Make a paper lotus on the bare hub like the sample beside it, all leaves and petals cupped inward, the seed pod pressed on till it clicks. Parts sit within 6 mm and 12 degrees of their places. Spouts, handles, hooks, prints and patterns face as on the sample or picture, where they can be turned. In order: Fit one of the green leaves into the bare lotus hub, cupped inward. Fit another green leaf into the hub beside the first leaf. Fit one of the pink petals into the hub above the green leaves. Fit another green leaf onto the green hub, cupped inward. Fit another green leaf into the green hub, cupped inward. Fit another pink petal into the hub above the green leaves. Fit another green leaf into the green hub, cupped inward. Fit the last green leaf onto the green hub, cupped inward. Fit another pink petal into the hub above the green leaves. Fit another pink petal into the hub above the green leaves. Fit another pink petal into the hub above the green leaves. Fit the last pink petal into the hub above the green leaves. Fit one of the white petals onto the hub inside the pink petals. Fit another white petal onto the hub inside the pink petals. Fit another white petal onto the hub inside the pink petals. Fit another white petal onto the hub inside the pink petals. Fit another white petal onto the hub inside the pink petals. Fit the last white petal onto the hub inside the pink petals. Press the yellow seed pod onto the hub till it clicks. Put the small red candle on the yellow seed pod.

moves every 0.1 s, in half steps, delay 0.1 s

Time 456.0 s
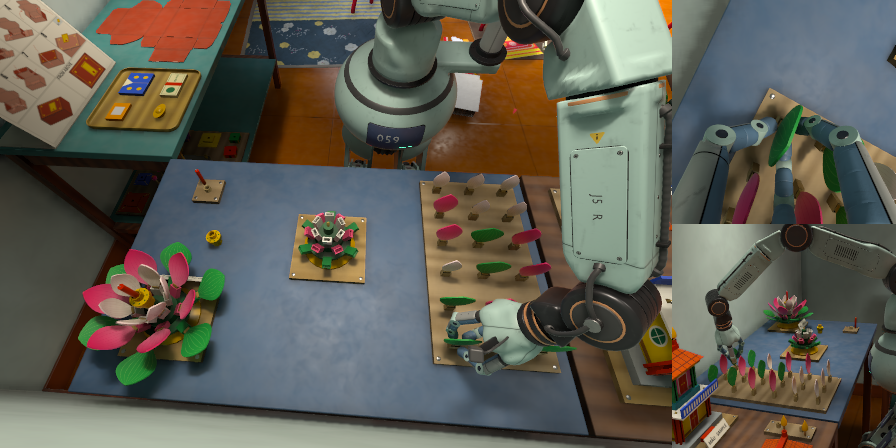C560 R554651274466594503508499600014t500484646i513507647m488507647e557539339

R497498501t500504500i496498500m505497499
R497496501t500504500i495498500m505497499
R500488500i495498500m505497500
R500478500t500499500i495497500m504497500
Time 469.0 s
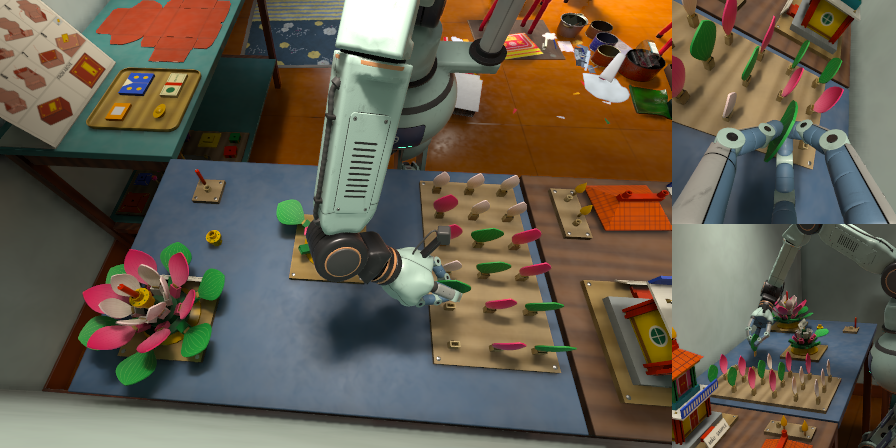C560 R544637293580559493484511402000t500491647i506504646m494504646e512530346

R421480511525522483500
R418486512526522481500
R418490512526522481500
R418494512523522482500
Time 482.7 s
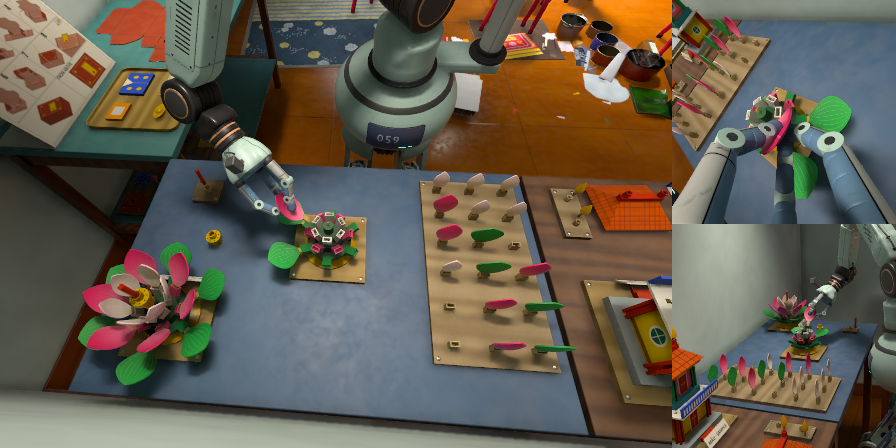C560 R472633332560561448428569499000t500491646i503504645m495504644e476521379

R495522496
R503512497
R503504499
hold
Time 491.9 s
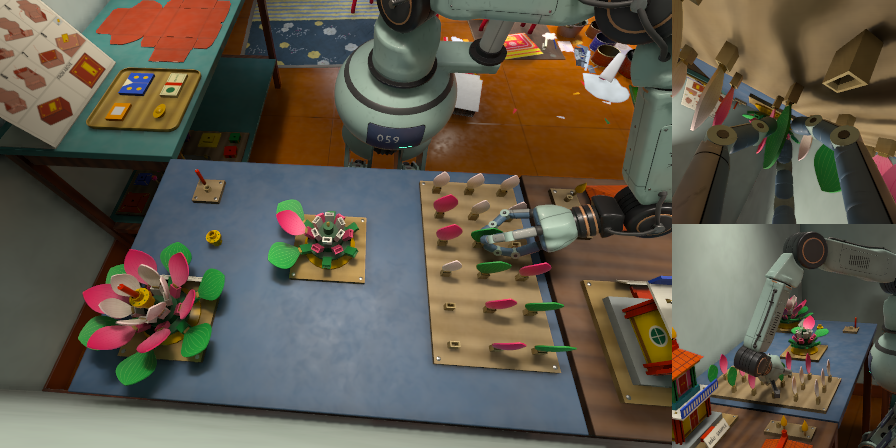C560 R578652326415553507492501400016t500485647i514508647m486509646e594546354

R500500504t500505500i496498500m503498500
Rt500505500i496498500m504498500
R499500502t500505500i496498500m504498500
R499496502t500501500i495497500m504497500
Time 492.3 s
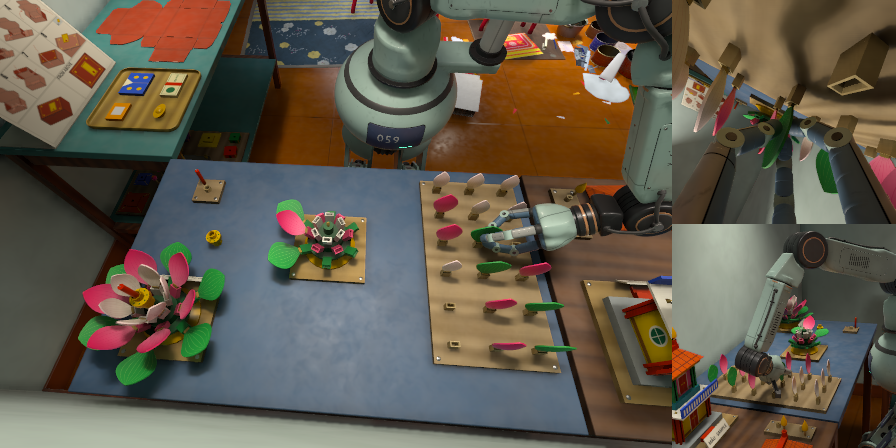C560 R578652327415553507492501400007t500490647i510506647m489507647e594546354

R499486502t500502499i498498499m501499500
R500472500t500506496i495496496m504497497
R499458497502500501500t500510495i493494494m507495495
R489450491506500501500t500511494i491493494m509493494
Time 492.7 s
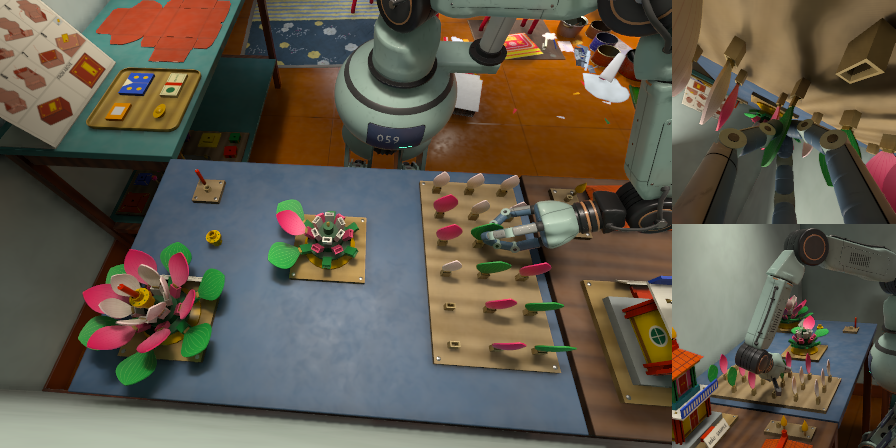C560 R578647327415553507492501400002t500491647i507505646m492506646e593542355

R476446480512502499500t500510495i493493495m507493495
R456450472519502497500
R437456463527502499500
R423466461533502499500
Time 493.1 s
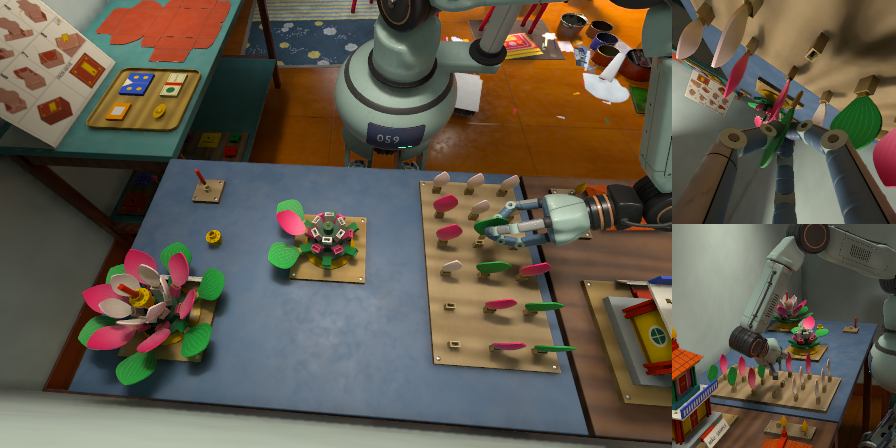C560 R571636322416553513492512401001t500492647i506505646m493505645e585535353

R414480462538504499500
R409492464538504499500
R408500466536502498500
R407506467536502498500i494492495m505493496
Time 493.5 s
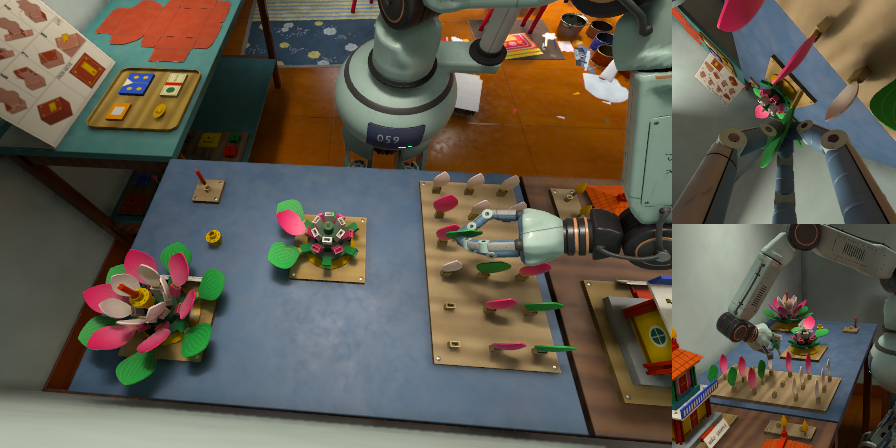C560 R552632315417548530489539408001t500492647i506505646m493505645e573538345

R406514469536502498500
R406518471536500498500
R406520471536500498500
R405524473538500499500
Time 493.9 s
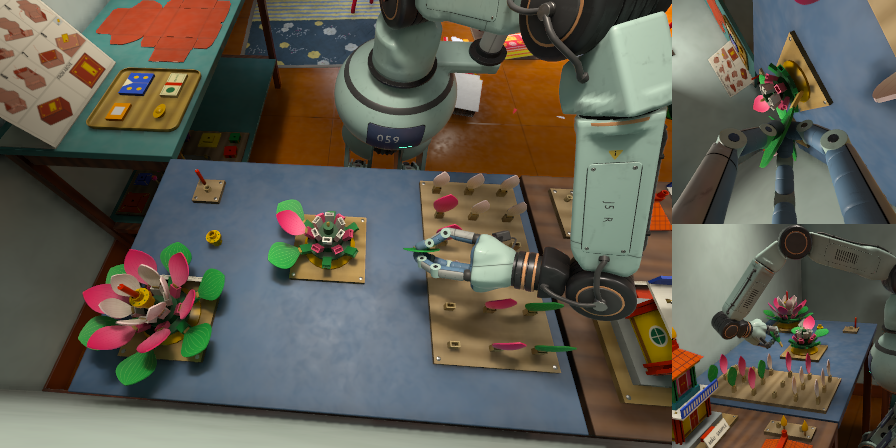C560 R532635309419540543489562422001t500491647i506505645m493505645e561548336

R409528473535500500500
R409532473535500500500i495492496
R411532474535500500500
R413534474535500500500
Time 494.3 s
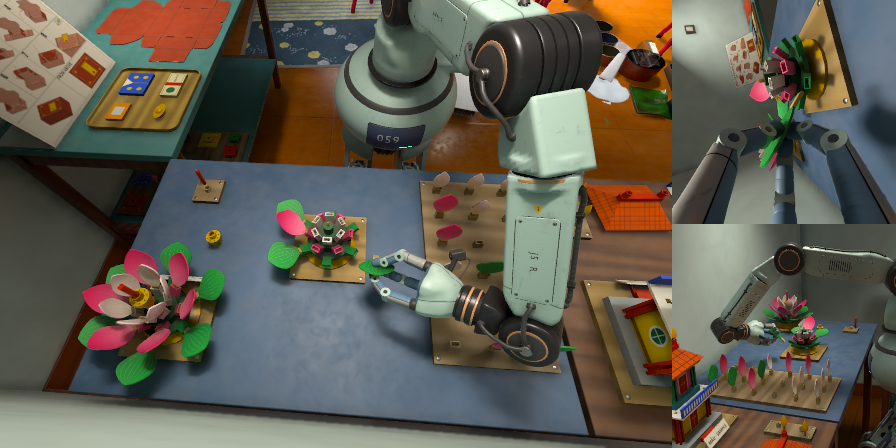C560 R512641303420527553489581442001t500491647i506505646m493505645e550566330

R425532476530498500500
R435528480523498502500m504493496
R449524482513498501500
R464520488506498501500
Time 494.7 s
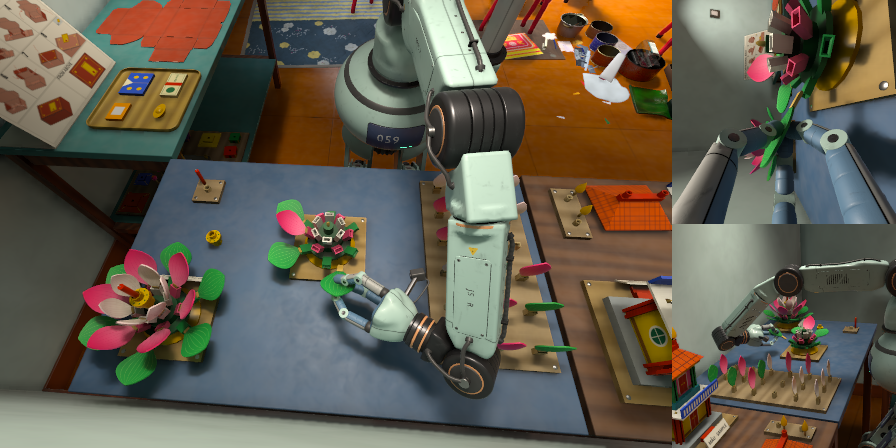C560 R495648298420516558489591460001t500491647i506505646m493505645e542584329

R479514497
R490510502i496491496
R498504504500498500500
hold
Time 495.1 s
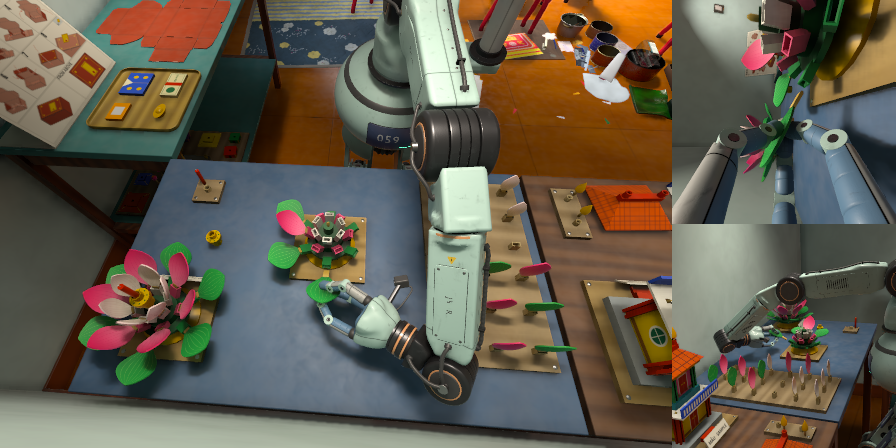C560 R492650298420515558489592461001t500491647i506504646m493505645e540586329

Rt500511494m503493497
hold
R499500502501500503500
R499502506504502506500
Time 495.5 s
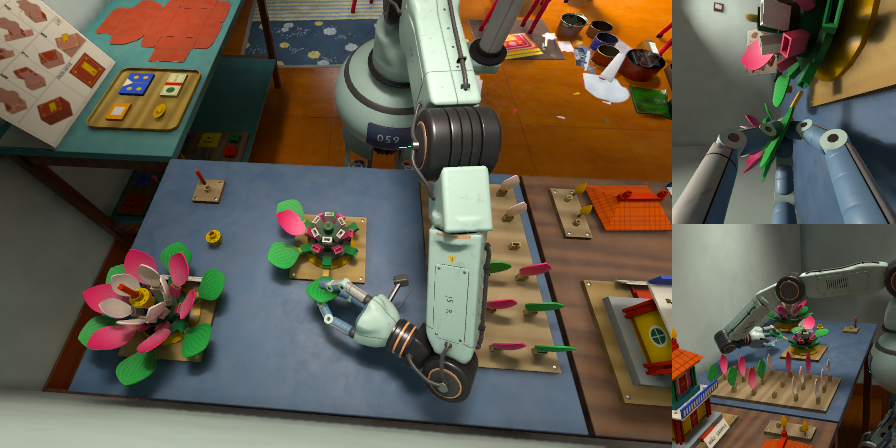C560 R492650298419514558489592462001t500491647i506504646m493505645e541586329

R500506509504502506500
R500508511501502503500
R500508515
R502506516
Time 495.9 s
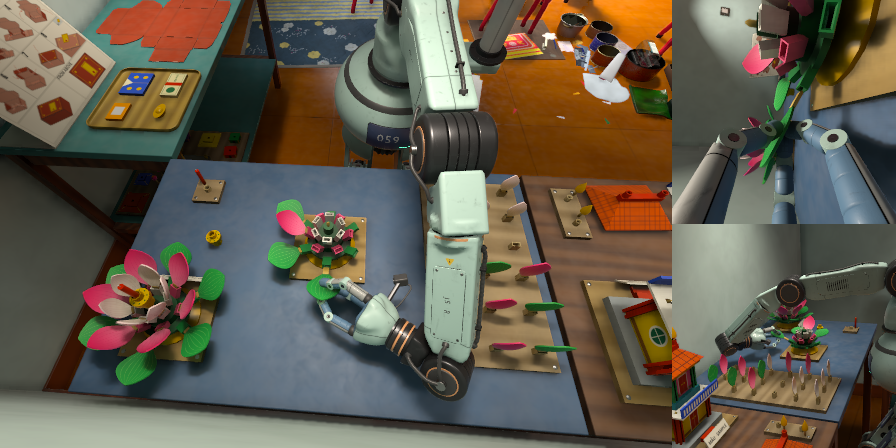C560 R492651300420511559486592463001t500491647i506504646m493505645e540587330

R502506514
R501506513
R501506512
hold
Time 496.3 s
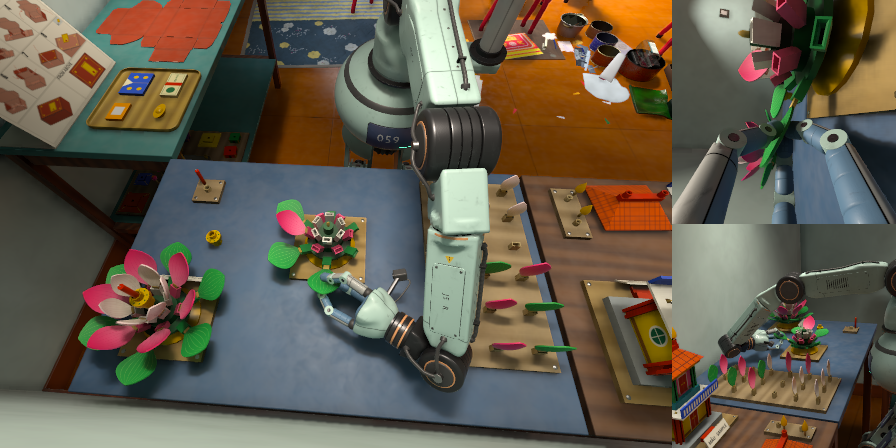C560 R492652303420511559486592463001t500491647i506504646m493505645e541585329

hold
hold
Rt500506497i498496498m501496499
Rt500501500i499500500m501500500
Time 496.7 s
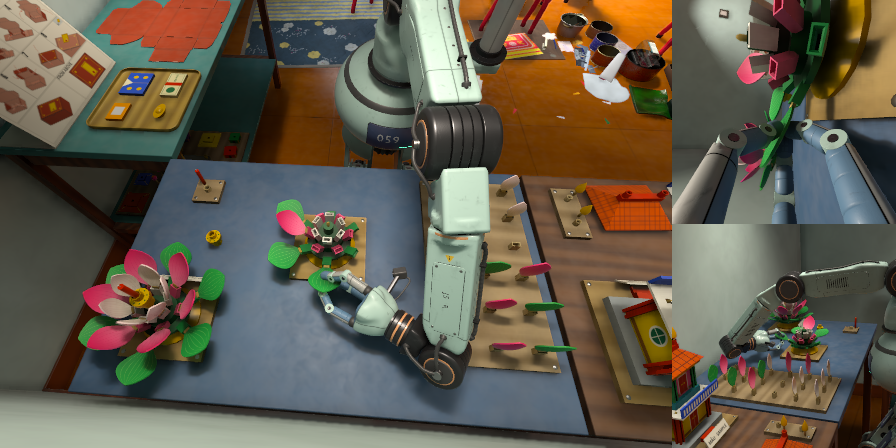C560 R492652304420511559486592463001t500491647i506504646m493505645e541585329

Rt500498500i502501500m498501500
Rt500496500i504502500m496502500
Rt500489499i510505500m490505500
Rt500486499i513506501m487507501
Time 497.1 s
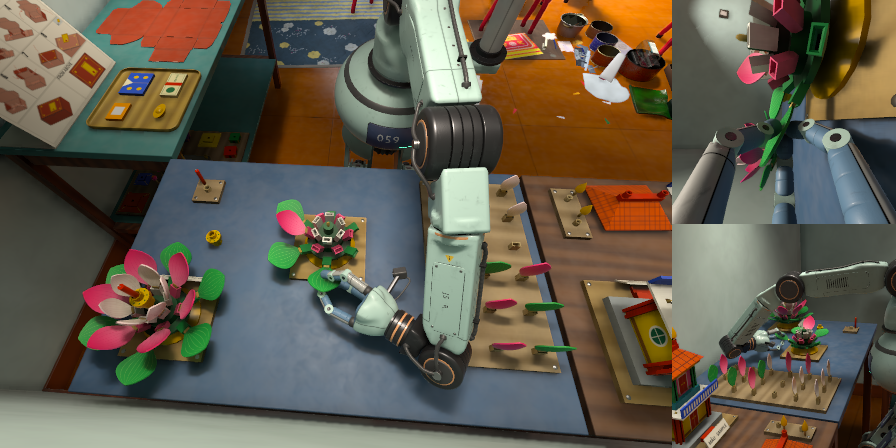C560 R492652304420511559486592463011t500486647i510507646m489507645e541585329

Rt500490500i510505501m491504501
Rt500496500
hold
hold
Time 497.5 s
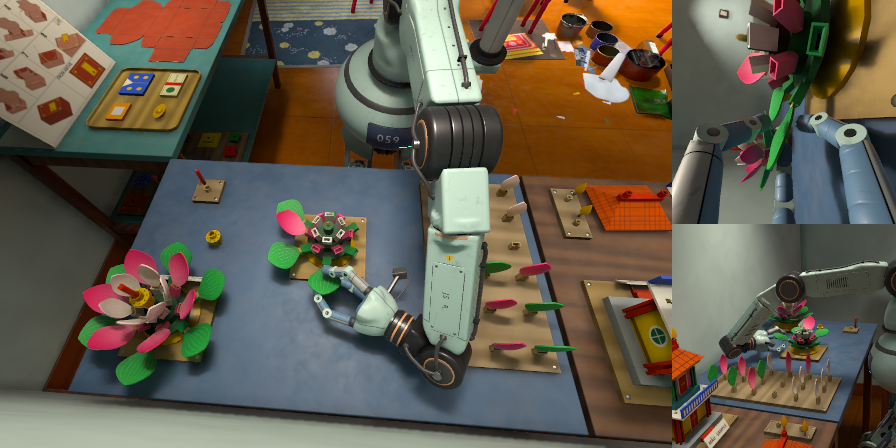C560 R492652304420511559486592463031t500476647i520512647m480511646e541585329

R498502499
R498504499500498500500
R498504499
R501504498498498499500
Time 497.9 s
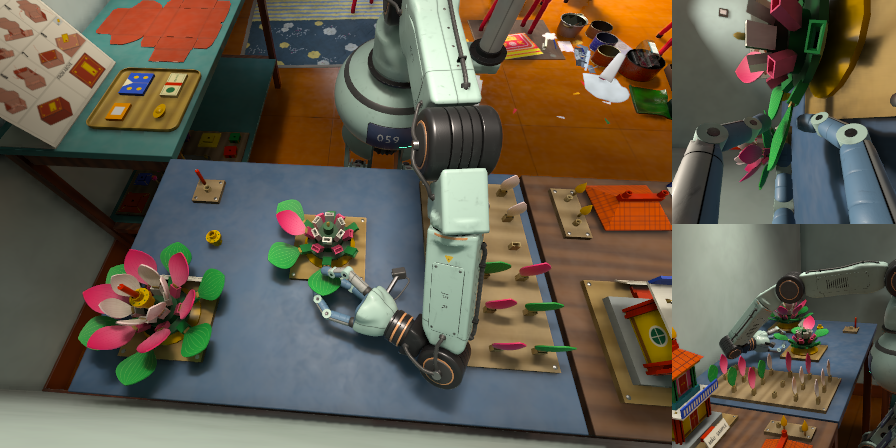C560 R492653303419511558486592463031t500476647i520512647m480511646e541585329

R499506497
R499504497498498499500
R498504499
R501504498499498497500
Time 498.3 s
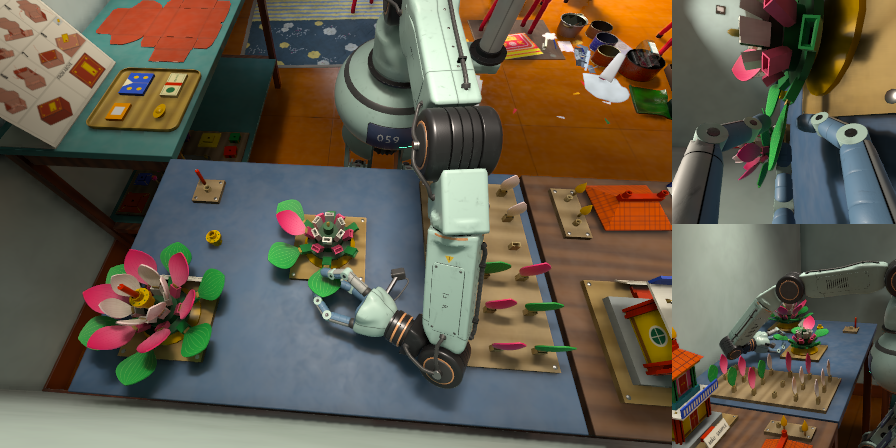C560 R492654303419513557487591462031t500476647i520512647m480511646e541585329

R504504495
R514500489
R527496484
R539490476
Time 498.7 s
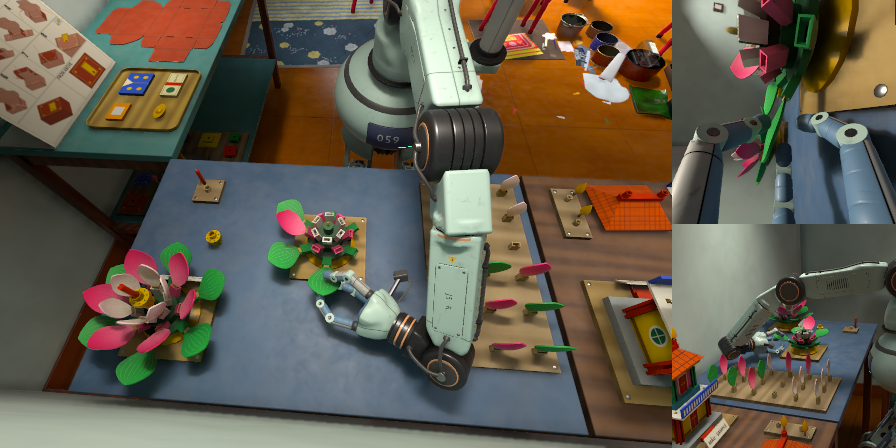C560 R495654301419513557488591461031t500476647i520512647m480511646e543587330

R544484476
R541480486
R541470496495502498500
R543460511490506493500
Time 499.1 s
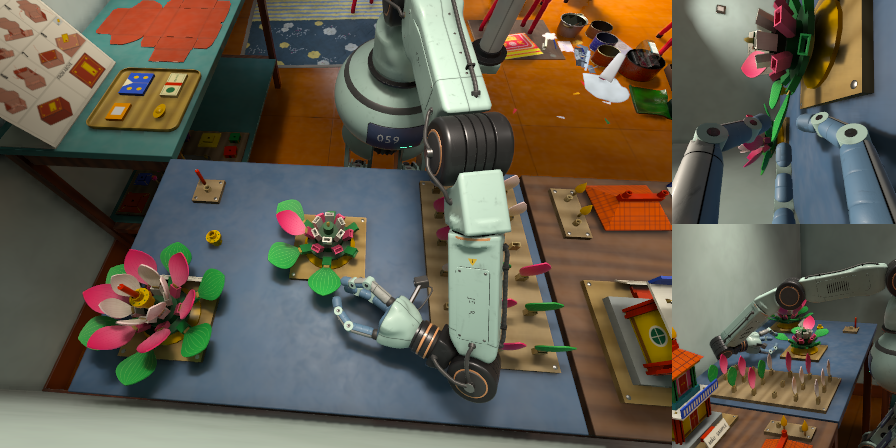C560 R504650297419515557489591460031t500476647i520512647m480511646e547587330

R546450520484512486500
R551448527478516481500
R556450527473518477500
R561452525472520474500
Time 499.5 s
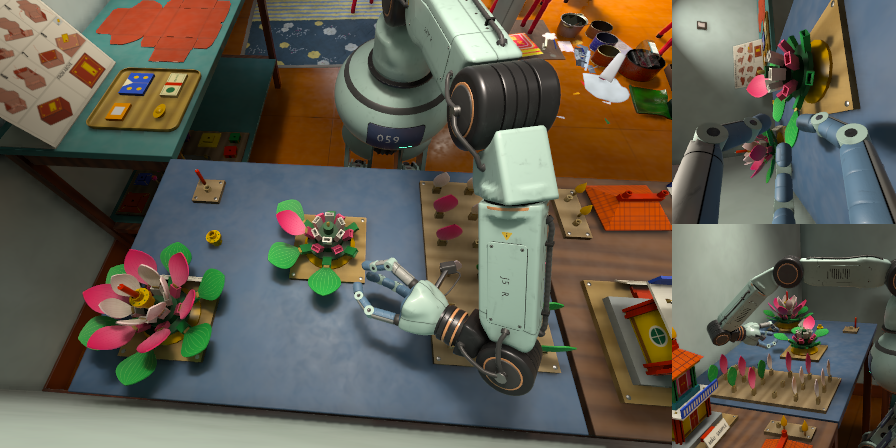C560 R515640303428533560495585447031t500476647i520512647m480511646e550563331

R566458519474520475500
R571464512473518477500
R573472504473518477500
R575478494472518474500
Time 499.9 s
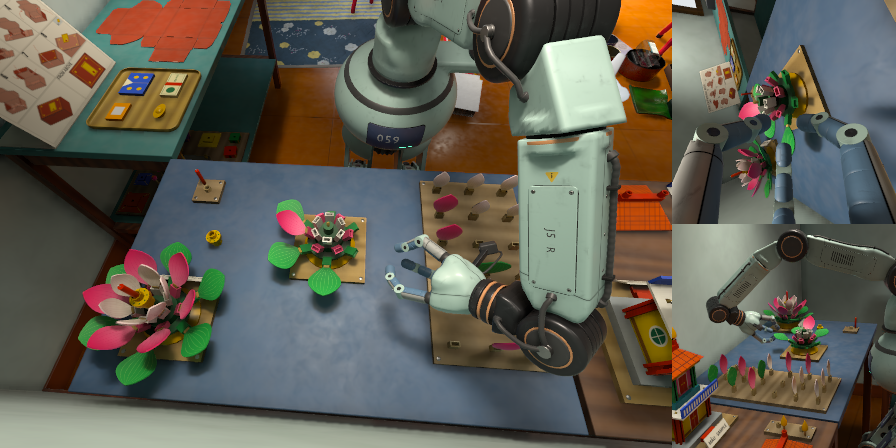C560 R531633305443557560501573432031t500476647i520512647m480511646e553544336

R576484486472518474500
R573488478472518474500
R574494472472516474500
R572498466472516474500
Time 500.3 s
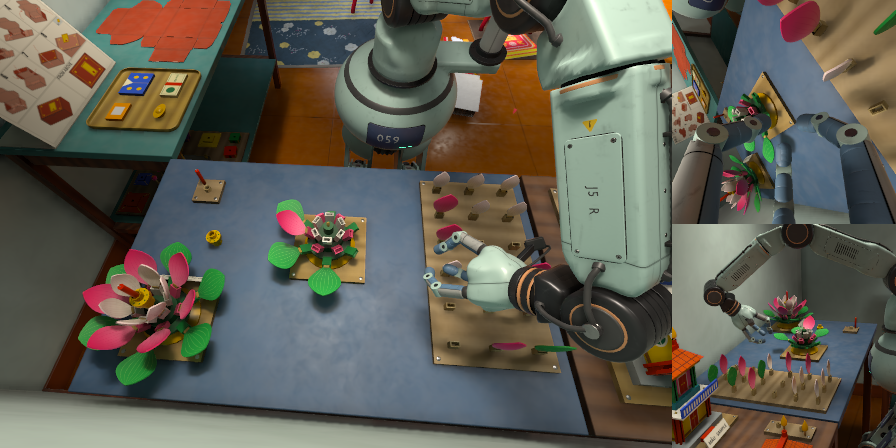C560 R548631301463577551503556418031t500476647i520512647m480511646e554535340

R567500462474516475500
R566502459472514474500
R563504458472514474500
R563506456472514474500
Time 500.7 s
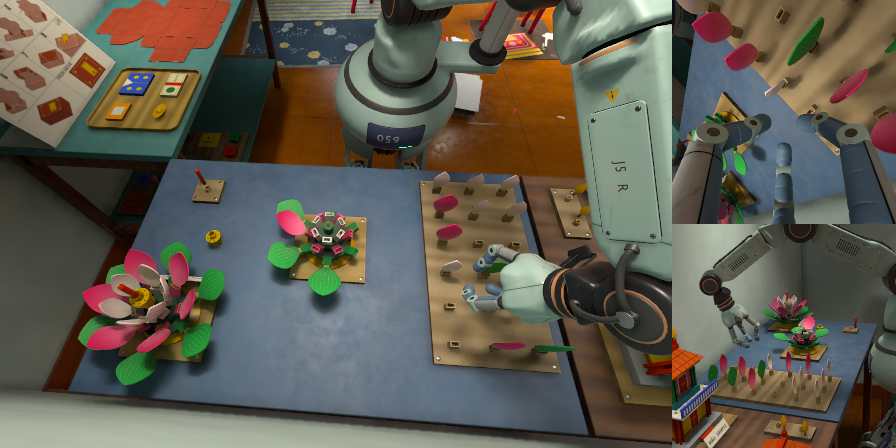C560 R563632292483591537502538408031t500476647i520512647m480511646e555532342

R562506453469512475500
R561508451469512475500
R559510452472512474500
R559514452470512474500
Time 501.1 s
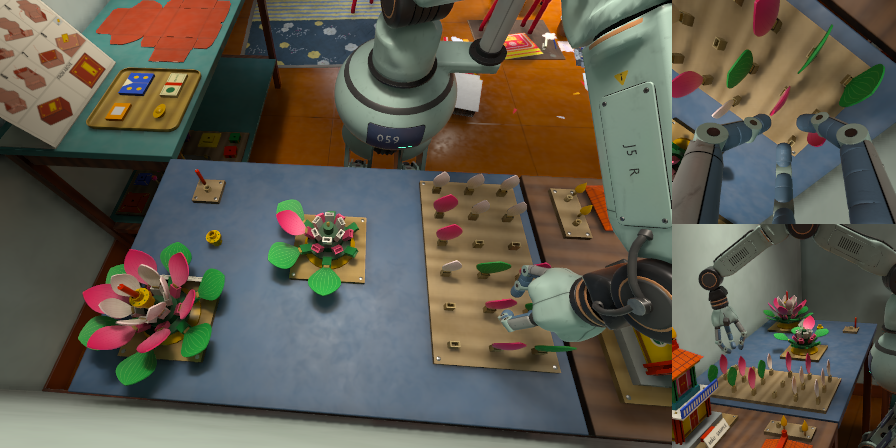C560 R577633281503598518498518402031t500476647i520512647m480511646e556529343

R553516454473512477500
R551516455478508481500
R544526460483506488500
R531540474492502494500
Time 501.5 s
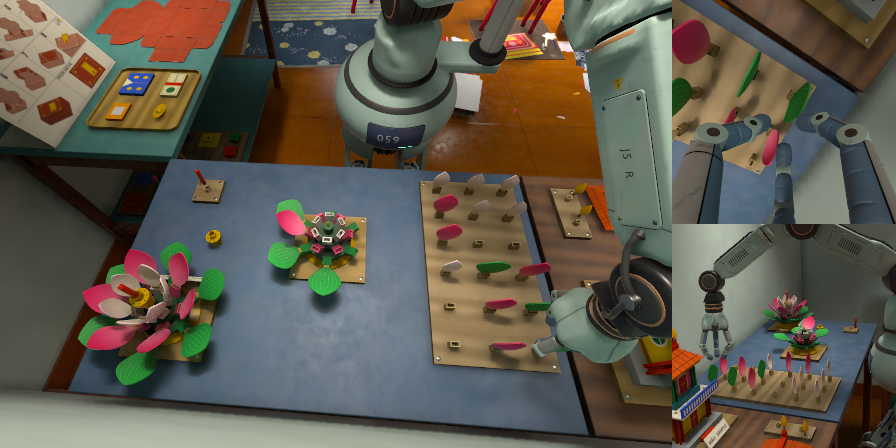C560 R588637271516599501492502400031t500476647i520512647m480511646e557532343

R521552487
R514556493498500499500
R510550498
R506536501
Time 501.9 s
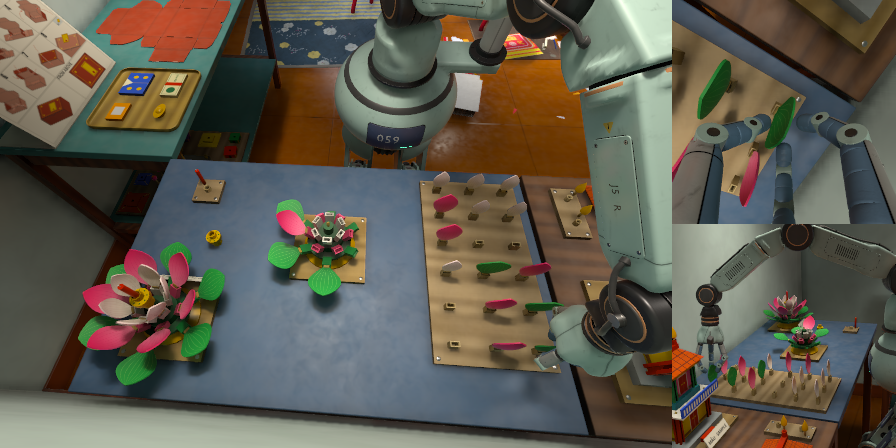C560 R592650269517599500492501400031t500476647i520512647m480511646e560540339

R504522502
hold
hold
hold
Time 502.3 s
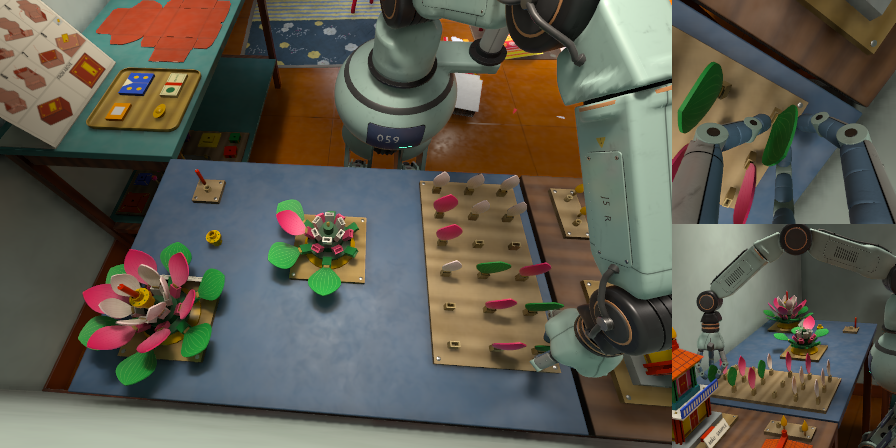C560 R592651269517599499492501400031t500476647i520512647m480511646e560541339

Rt500505500i496497500m504498500
hold
R499500502t500505500i495497500
Rt500505500i495497500m504498500
R501500503t500505500i495497500m504498500
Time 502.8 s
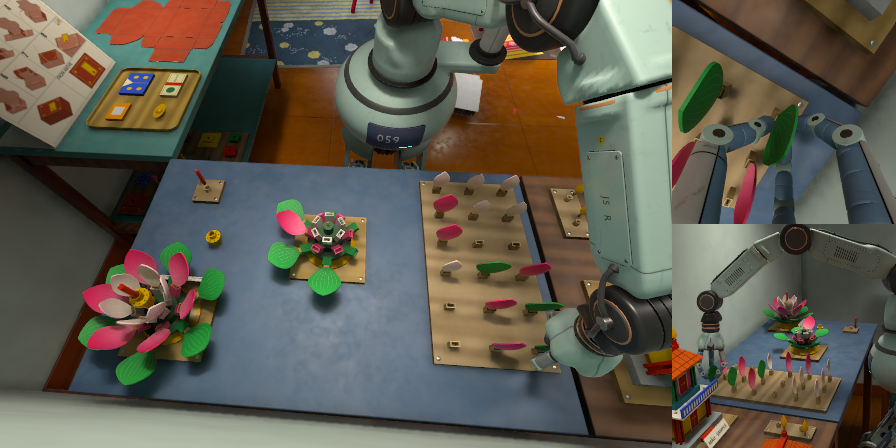C560 R592651269517599499492501400021t500482647i516509647m484509646e560541339

R501500503t500505500i495497500m504498500
Rt500505500i495497500m504498500
R499500502t500505500i495497500m504498500
Rt500505500i495497500m504498500
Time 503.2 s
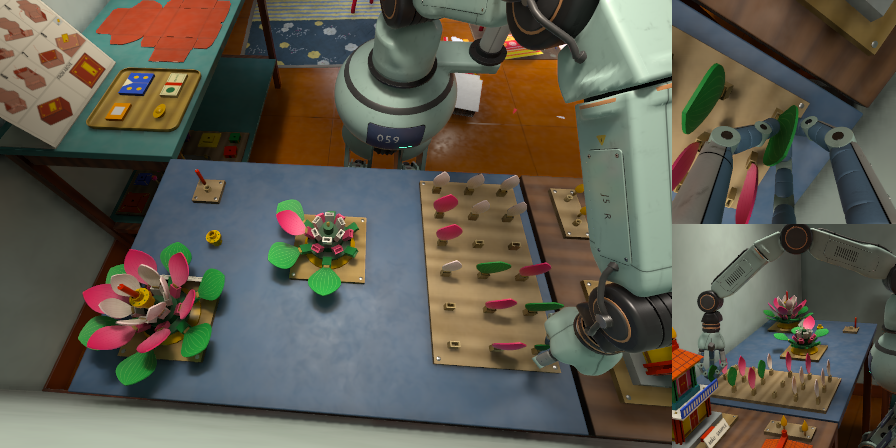C560 R592651270517599499492501400008t500489647i510505647m489507647e560540339

R501498503t500505500i494497499m504497500
R501488503t500500499i499499499m504497500
R499478502t500502499i498498499m501499500
R497464501t500506497i495495497m504497497
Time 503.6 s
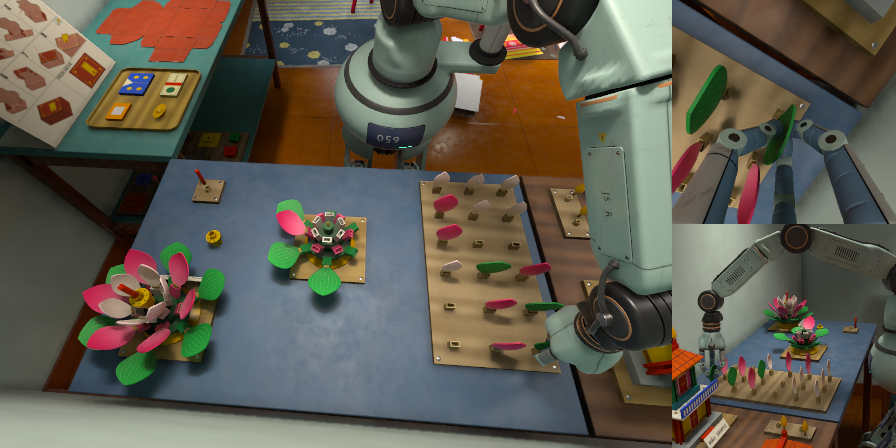C560 R593650270517599499492501400004t500489647i507505647m492505647e560539340

R492452503502498501500t500510496i490493495m507495495
R481448509506490505500t500511494i488492492m510494493
R469452517512484512500i489492493m509494494
R458460521517478516500i490492493
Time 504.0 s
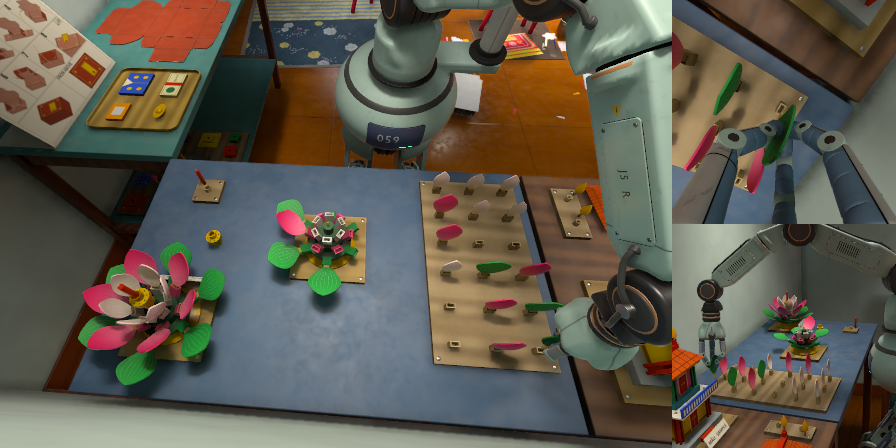C560 R590640272515599503497503400000t500491647i505504647m493505646e558533342

R452468525520474518500t500510495i491492493
R449480526521474516500
R448486527523474517500
R447492527523474517500
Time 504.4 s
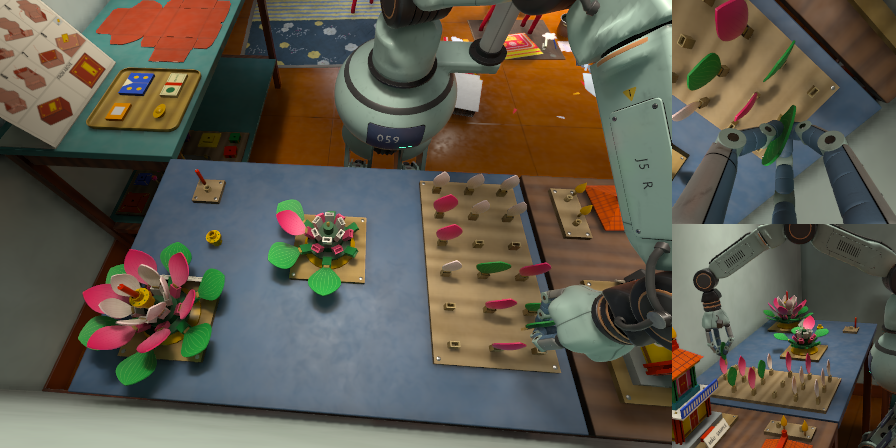C560 R579634278501598519514518403000t500491647i505504646m493505646e557534341

R444496528525474518500
R443502529525474518500
R445506530525476518500
R445508530528476517500i491491494
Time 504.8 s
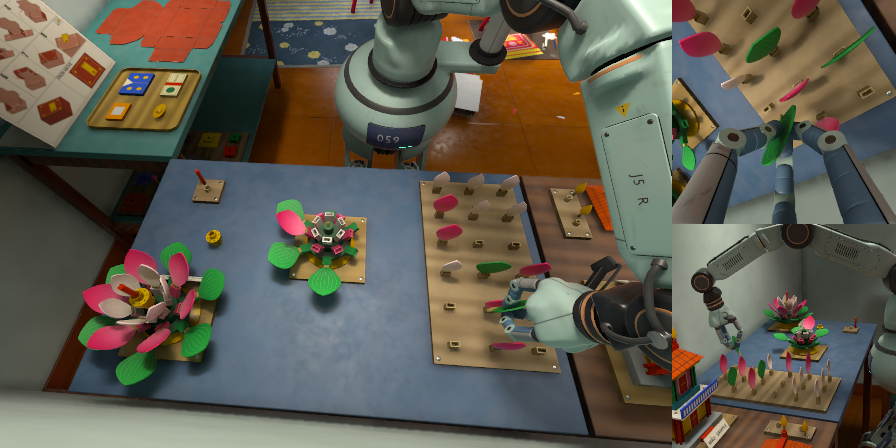C560 R565633285482591536530540413000t500491647i505504646m493505646e557538339

R446512528528476517500
R445514530528478517500
R445516530528480517500
R445518530529480517500
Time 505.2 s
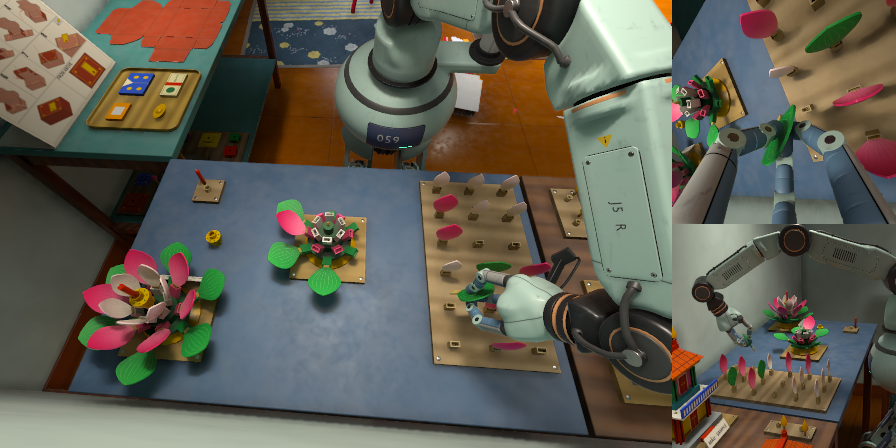C560 R553635291467581548537558428000t500491647i505504647m493505646e556545336

R446522528529480517500
R445524530530482516500
R445524530530484516500
R444528532532484516500
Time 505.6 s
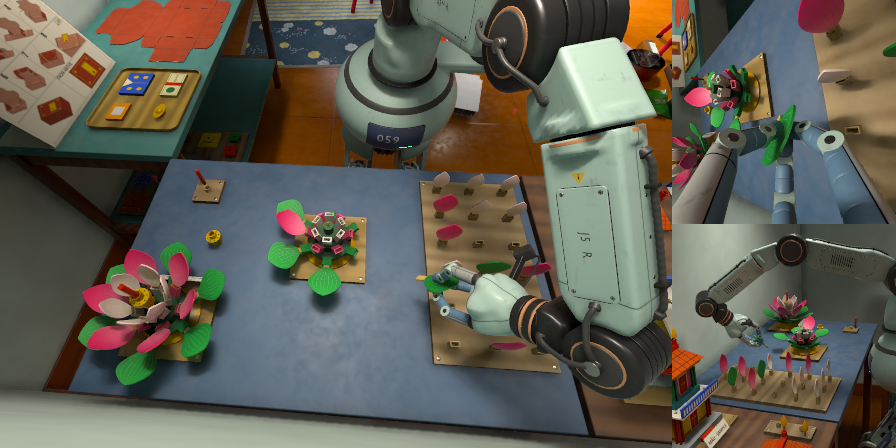C560 R541639298451565558538576448000t500491647i505504647m493505646e555554333

R446530533532484516500i492490493
R447528531532486516500
R446530533530488516500
R449528530523492512500
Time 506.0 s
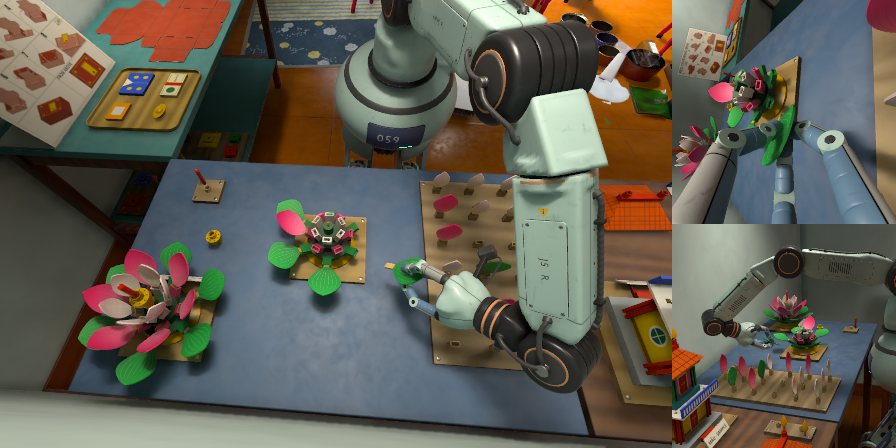C560 R527645306436541566532591475000t500491647i506504646m493505645e554565331

R457524527516494509500
R470518519
R481512513
R490506507500500500500
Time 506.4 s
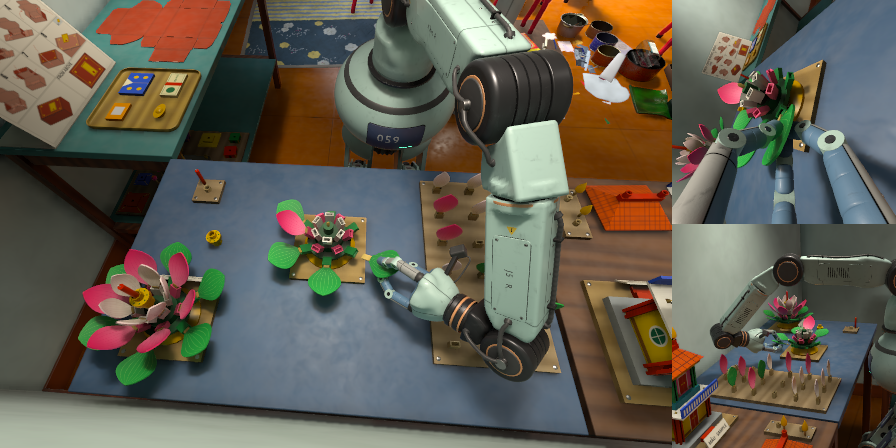C560 R520649311433533567529594482000t500491647i506504646m493505645e551567330

Ri493491494m509494494
hold
hold
R497502503496504500500
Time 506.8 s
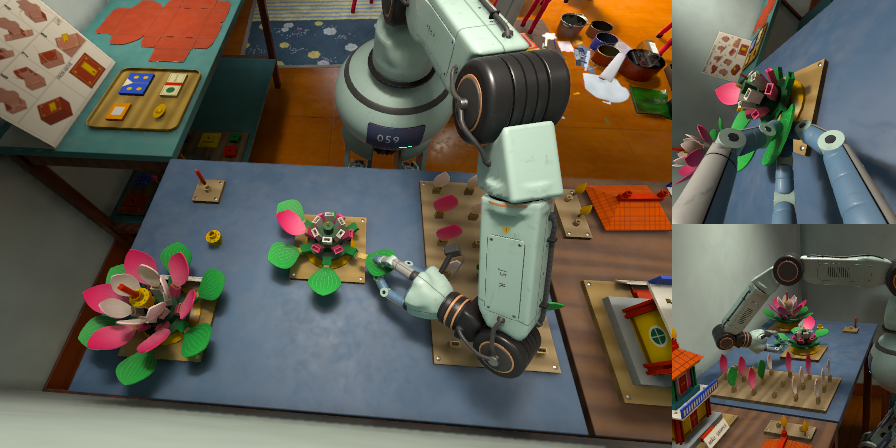C560 R520649311433533567529594482000t500491647i506504646m494505645e551567330

R491504505493508501500
R489506506
R488506508
R488506508
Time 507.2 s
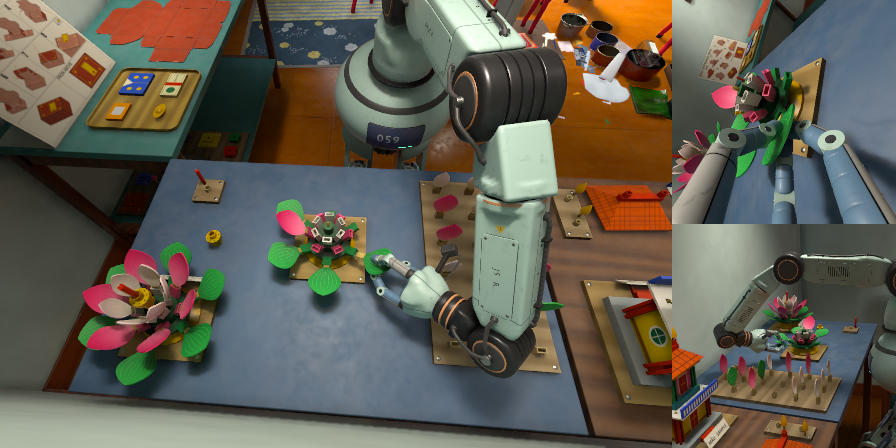C560 R518650312435535568528594478000t500491647i506504646m494505645e549566330

R488506508
R487508510i493491495m508493494
R488506508
R494504504
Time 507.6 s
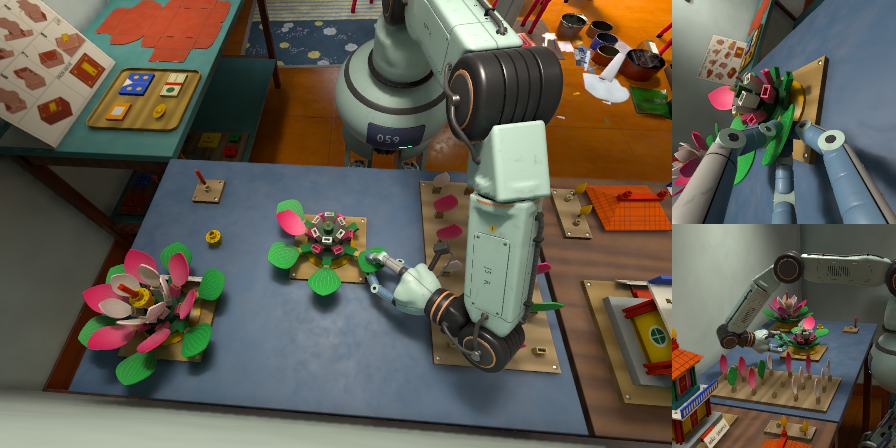C560 R515652314435535568528594478000t500491647i506504647m494505645e548566330

hold
hold
R500500500
Rt500508496i495493496m506494496
Rt500503499i498498499m502498499
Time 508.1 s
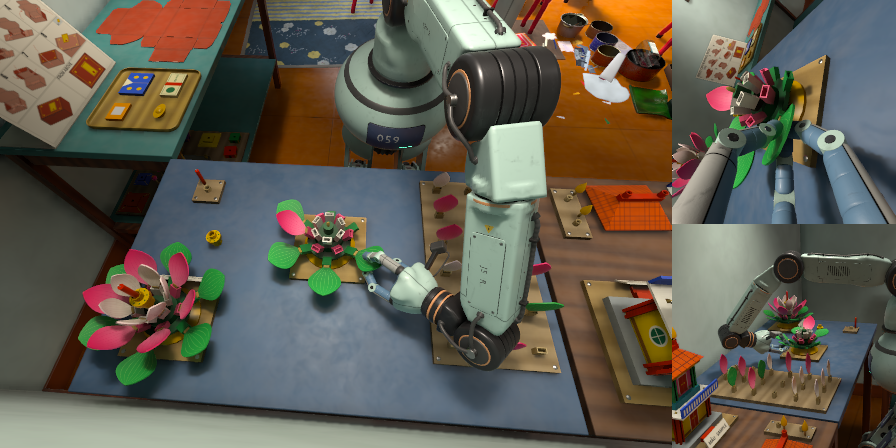C560 R515652314435535568528594478000t500491647i506504647m494504645e548566330

Rt500499500i501501500m499501500
Rt500497500i503502500m497502500
Rt500495500i505502500m496502500
Rt500486499i515508499m488506500
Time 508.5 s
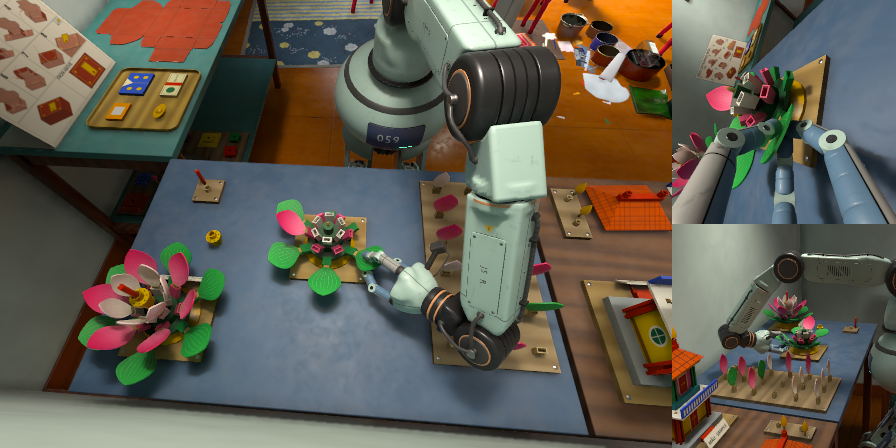C560 R515652314435535568528594478005t500488647i508505647m492506645e548566330

Rt500488499i513507500m489505501
Rt500493499i509505500
Rm496502501
hold
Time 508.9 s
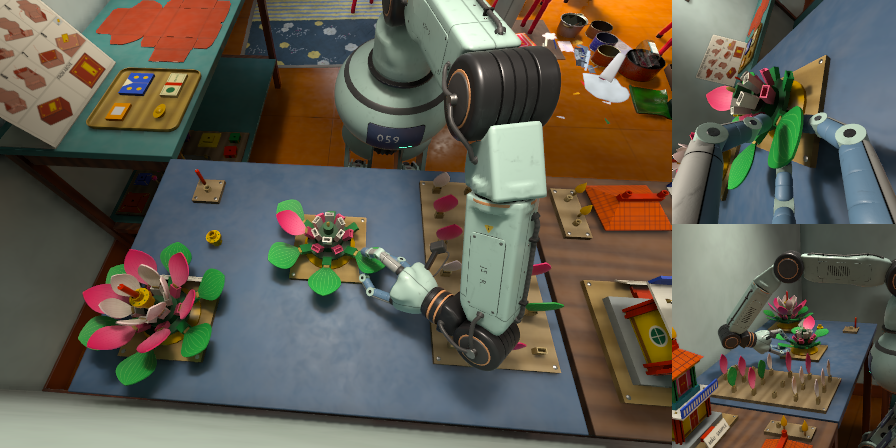C560 R515652314435535568528594478030t500476646i520512647m481511646e548566330

hold
hold
hold
R500502500
R503506499
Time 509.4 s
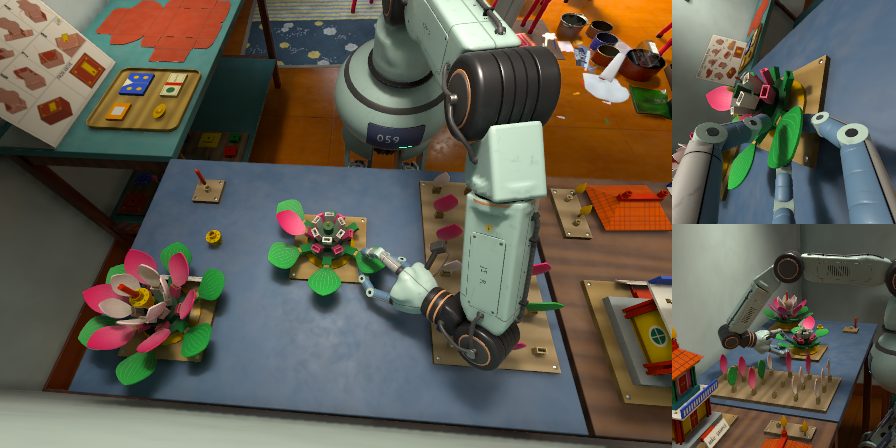C560 R515652314435535568528594478031t500476646i521512647m480511646e548566330

R503508499
R503508497
R509502491
R516494483
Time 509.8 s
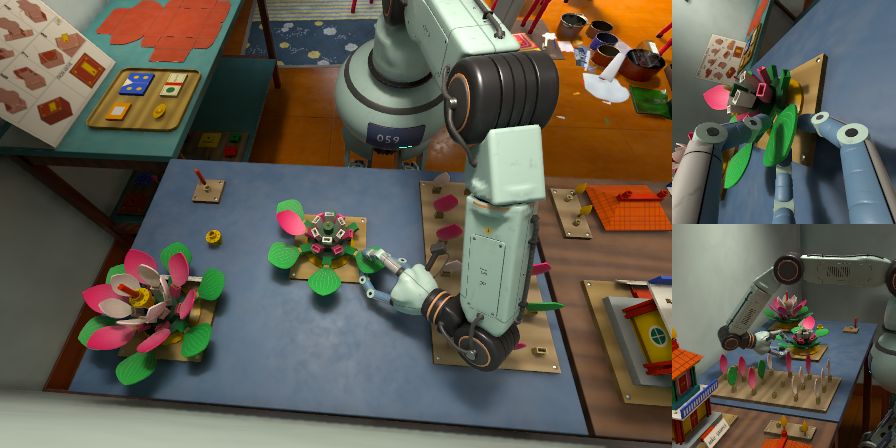C560 R515654314435535568528594478031t500476646i521512647m480511646e548568330

R525486474
R533480466
R540476463498502499500
R546474466494502499500
